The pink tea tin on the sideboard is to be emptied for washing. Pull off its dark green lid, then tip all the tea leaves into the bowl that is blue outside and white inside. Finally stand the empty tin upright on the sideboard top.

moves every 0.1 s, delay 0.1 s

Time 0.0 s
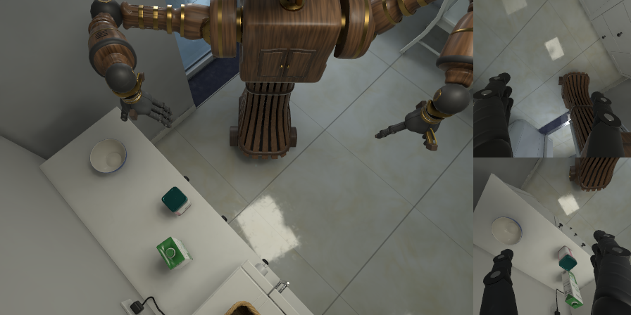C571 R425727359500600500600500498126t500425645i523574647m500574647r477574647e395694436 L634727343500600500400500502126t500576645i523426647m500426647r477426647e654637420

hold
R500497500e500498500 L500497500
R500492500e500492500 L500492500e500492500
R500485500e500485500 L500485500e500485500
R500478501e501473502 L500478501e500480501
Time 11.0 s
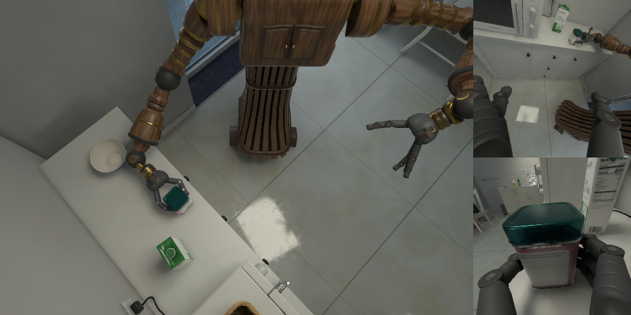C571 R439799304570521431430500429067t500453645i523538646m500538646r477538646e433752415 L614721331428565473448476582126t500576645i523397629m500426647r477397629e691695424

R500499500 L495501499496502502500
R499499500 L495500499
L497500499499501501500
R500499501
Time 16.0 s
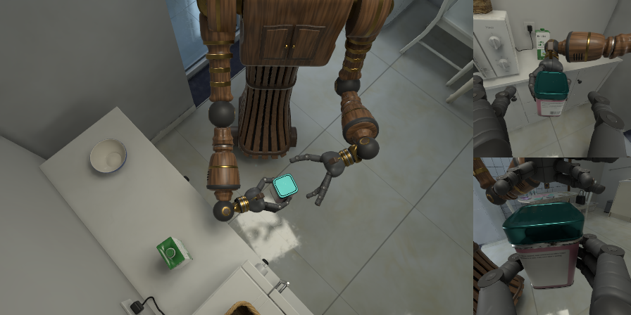C571 R541781309592521534535500406067t500453645i523538646m500538646r477538646e486742371 L556758316412535467465500594116t500568646i523397629m500435647r477397629e611769416

L475515491t500494499m500510499
L479511493t500494499m500512500
L486506495500500500500t500494500m500513500
L492503498t500493500m500513500
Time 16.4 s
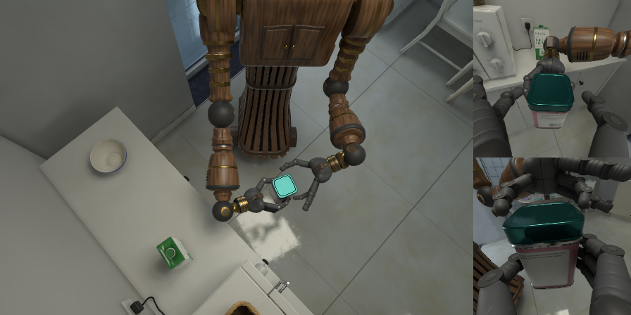C571 R540781309592521534535500406067t500453645i523538646m500538646r477538646e486742371 L546764312412535467465500594093t500558645i523397629m500448646r477397629e599769414

L496502499t500492500m500500501
R501499500 Lt500491500m500498500
R501499500 Lt500491500
Lt500491500
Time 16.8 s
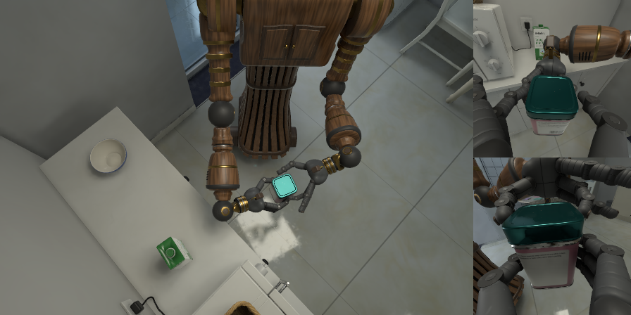C571 R540781309592521534535500406067t500453645i523537646m500538646r477538646e486742371 L544765311412534467465500594082t500551645i523397629m500451647r477397629e596768413

Lt500499500m500501500
Lt500491500i500502502m500522499r500502502
Lt500474496i500506505m500547489r500506505
L500498502t500458489m500564474
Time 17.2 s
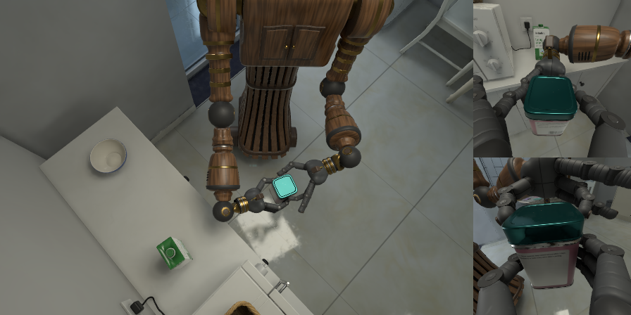C571 R540781309592521534535500406067t500453645i523537646m500538646r477538646e486742371 L544765311412534467465500594078t500547645i523397629m500451646r477397629e596768414

R500498501 L500499501t500457488i500506505r500506505
R501499499 L501500499t500455486i500506505m500563472r500506505
Li500506505r500506505
Lt500456487i500507505r500507505
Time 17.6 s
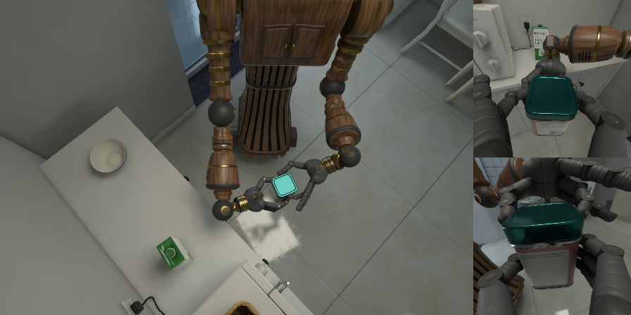C571 R540781309592521534535500406067t500453644i523537646m500538646r477538646e486742371 L544765312412534467465500594074t500546645i523404635m500454646r477404635e596768414

Lm500564472
hold
Li500504502r500504502
L498499501
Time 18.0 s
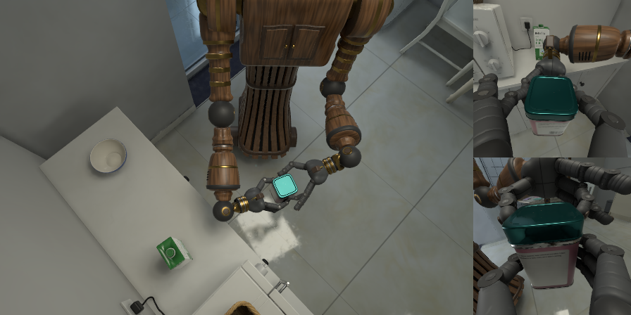C571 R540781309592521534535500406067t500453644i523537646m500538646r477538646e486742371 L544765311412534467465500594074t500546645i523411640m500454646r477411640e596768413

Li500504503r500504503
Li500505503r500505503
hold
R500499501 Li500499499r500499499
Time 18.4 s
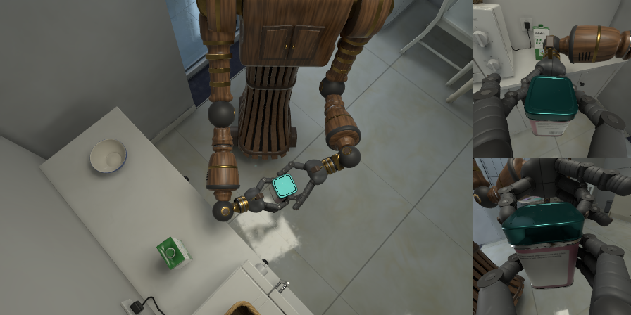C571 R540781309592521534535500406067t500453644i523537646m500538646r477538646e486742371 L544765311412535467465500594074t500546645i523415642m500454646r477415642e596768414

L500499501i500499499r500499499
R499500500 L499498500i500500499r500500499
R500501500 L499495500
R500503500 L500490501i500503502r500503502
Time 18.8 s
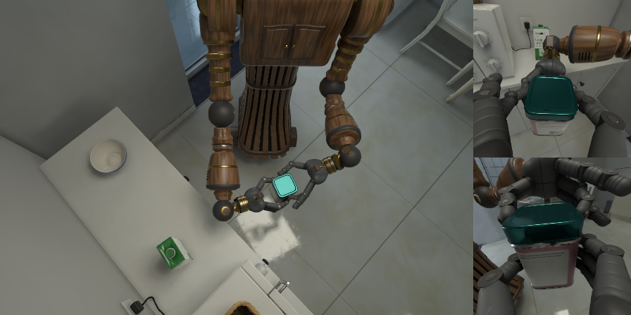C571 R540781309592521534535500406067t500453644i523537646m500537646r477538646e486742371 L544765312412535467465500594074t500546645i523416643m500454646r477416643e596768414

R500505501 L500486501i500505502r500505502
R500504501t500545487m500474494r500474494 L500487501
R500503500 L500488501i500502501r500502501
R501502500 L501490501i500501500r500501500
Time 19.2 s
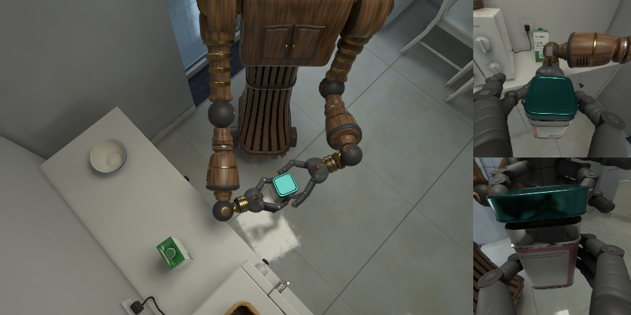C571 R540783309592521534535500406067t500453644i523537646m500537646r477538646e486742370 L543760312412534467465500594074t500546645i523422645m500454646r477422645e595768412

L501492500
R501500500 L501495500
hold
hold
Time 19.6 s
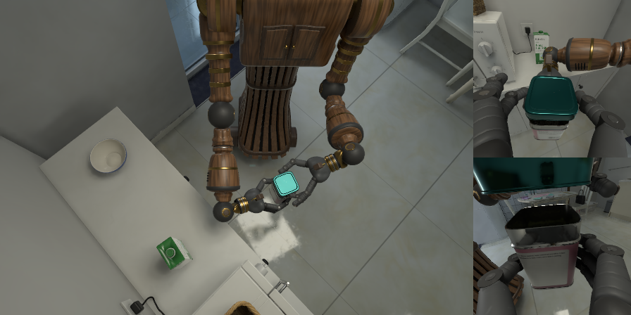C571 R540784309592521534535500406067t500453644i523537646m500537646r477538646e486741369 L544757311412535467465500594074t500546645i523423645m500454646r477423645e595768411

hold
R500499500 L500500500
R501500499 L501500499
L501500499
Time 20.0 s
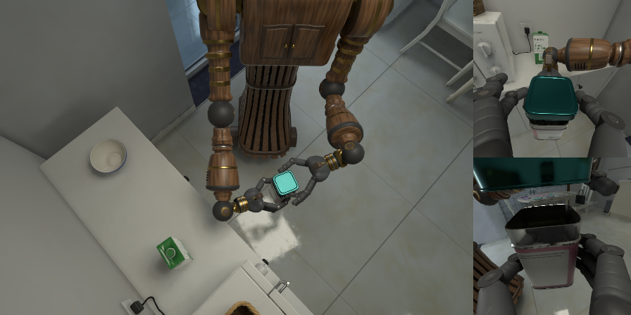C571 R540784309592521534535500406067t500453644i523537646m500537646r477538646e486740369 L543757312412534467465500594074t500546645i523423645m500454646r477423645e595768411

L502500499
L501500499
hold
hold
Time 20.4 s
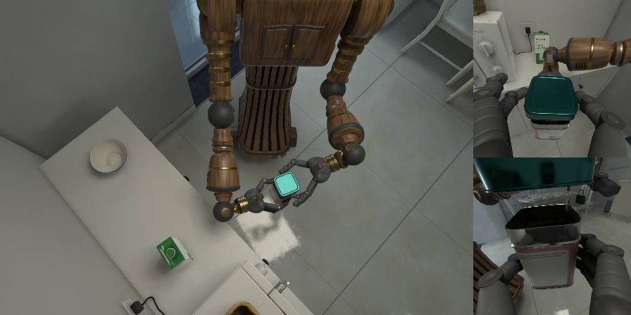C571 R540784309592521534535500406067t500453644i523537646m500537646r477538646e486740369 L544757311412534467465500594074t500546645i523423645m500454646r477423645e596768411

hold
hold
hold
hold
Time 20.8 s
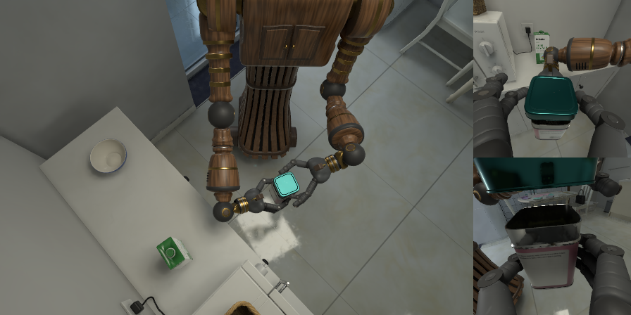C571 R540784309592521534535500406067t500453644i523537646m500537646r477538646e486740369 L544757311412534467465500594074t500546645i523423645m500454646r477423645e596768410

hold
L500499501
L499499500
hold
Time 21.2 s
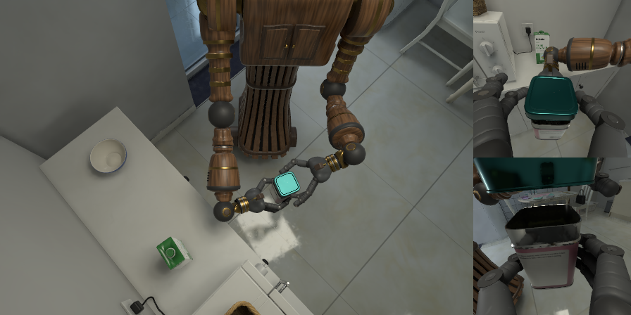C571 R541784309592521534535500406067t500453644i523537646m500537646r477538646e486740369 L544757311412534467465500594074t500546645i523423645m500454646r477423645e596768411

hold
hold
L500499501
hold
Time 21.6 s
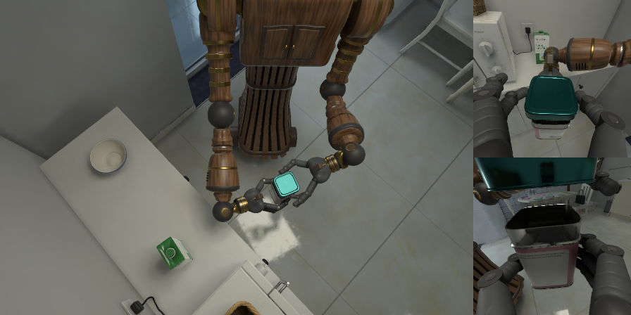C571 R540784309592521534535500406067t500453644i523537646m500537646r477538646e486741369 L544757311412534467465500594074t500546645i523423645m500454646r477423645e596768410

R501499501
hold
L501500501
L500500501
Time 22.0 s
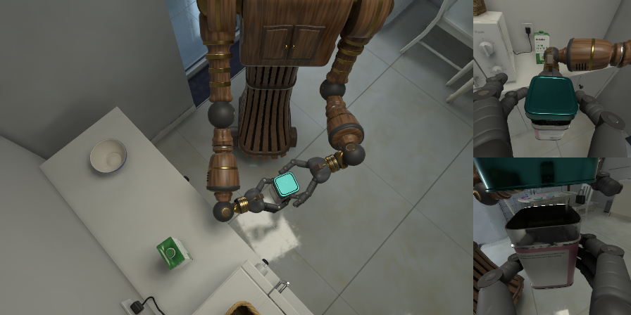C571 R540784309592521534535500406067t500453644i523537646m500537646r477538646e486741369 L544757311412534467465500594074t500546645i523423645m500454646r477423645e596768410

R500498501 L500499502
L500499501
L501500499
L501500499
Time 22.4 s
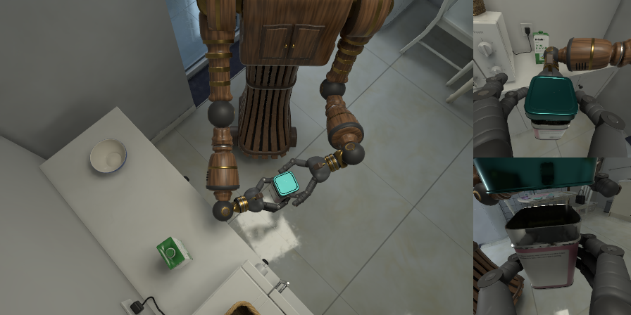C571 R540783309592521534535500406067t500453644i523537646m500537646r477538646e486740369 L544757312412534467465500594074t500546645i523423645m500454646r477423645e596768411

hold
R500499501
hold
hold
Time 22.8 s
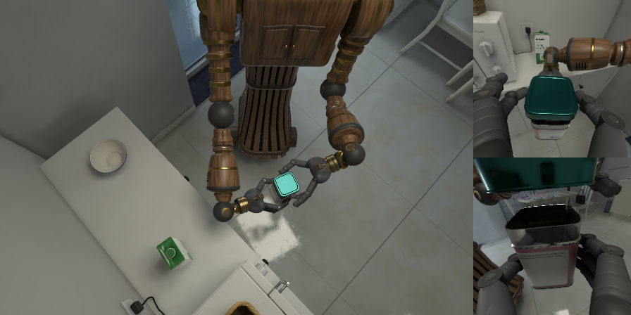C571 R540784309592521534535500406067t500453644i523537646m500537646r477538646e486740369 L544757311412534467465500594074t500546645i523423645m500454646r477423645e596768411

hold
R499499500
hold
L500499502
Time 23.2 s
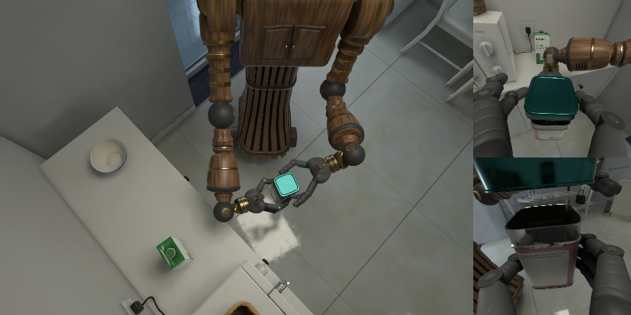C571 R541784309592521534535500406067t500453644i523537646m500537646r477538646e486740369 L544757311412534467465500594074t500546645i523423645m500454646r477423645e596768411

R499499501 L500499501
R499500500 L499500499
hold
hold
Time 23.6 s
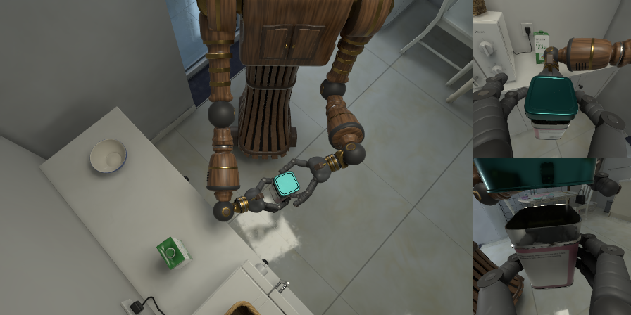C571 R540784309592521534535500406067t500453644i523537646m500537646r477538646e486741369 L544757311412534467465500594074t500546645i523423645m500454646r477423645e596768411

hold
hold
hold
hold
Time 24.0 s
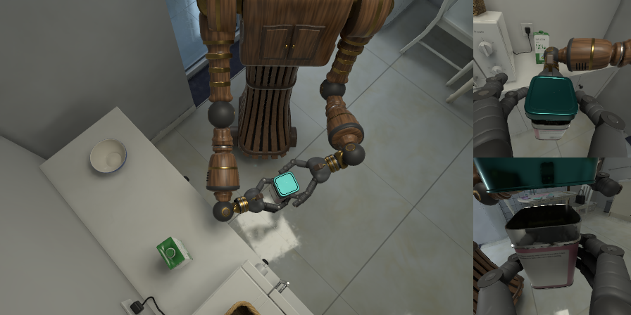C571 R540784309592521534535500406067t500453644i523537646m500537646r477538646e486741369 L544757311412534467465500594074t500546645i523423645m500454646r477423645e596768410

hold
hold
hold
hold
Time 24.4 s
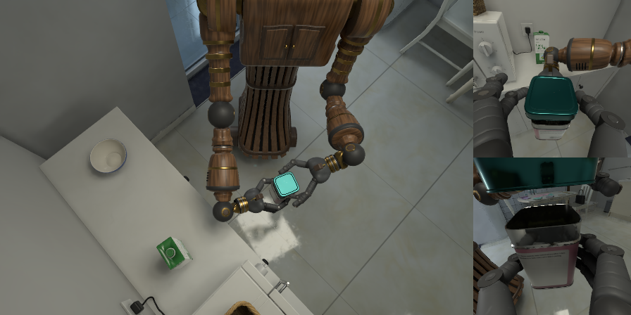C571 R540784309592521534535500406067t500453644i523537646m500537646r477538646e486741369 L544757311412534467465500594074t500546645i523423645m500454646r477423645e596768410

hold
hold
R500498501
R501499500
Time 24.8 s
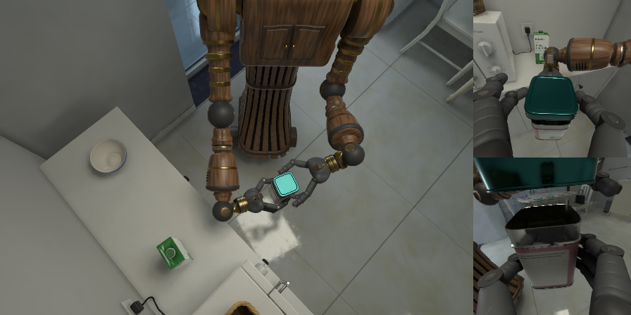C571 R540784309592521534534500406067t500453644i523537646m500537646r477538646e486741370 L544757311412534467465500594074t500546645i523423645m500454646r477423645e596768410

Rt500543489i500475495m500475495r500475495
R496501500t500538491i500478496m500478496r500478496
R488501500500502500500t500535493i500480496m500480496r500480496
R476504501500504500500t500533494i500481497m500481497r500481497
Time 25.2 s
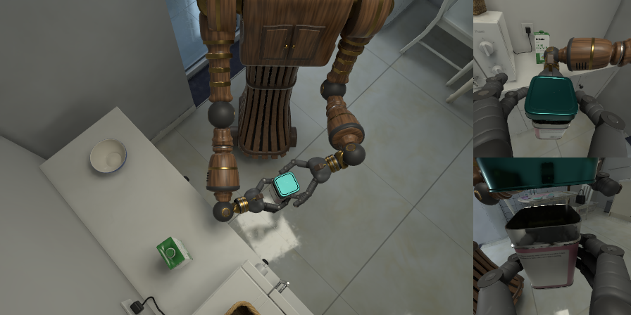C571 R540784309592521534535500406067t500453644i523537646m500537646r477538646e485740369 L544757311412534467465500594074t500546645i523423645m500454646r477423645e596768411

R465506502500506499500t500531495i500482497m500482497r500482497
R455507502500509499500t500530495
R449507503500510500500t500529495i500483497m500483497r500483497
R447506504500510500500t500528496 L499499501
